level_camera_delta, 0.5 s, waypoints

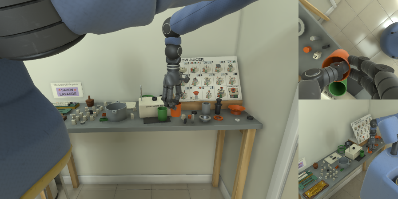R 110 298 749, 1 100 2, -73 2 -69, 0, tips 0 -8 176, 15 7 177, -15 10 177. Base. Camera 426, -1 33 94, 100 4 0

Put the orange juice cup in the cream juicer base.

R400480510500532499501t500513494i500490495m500489495 B500500500
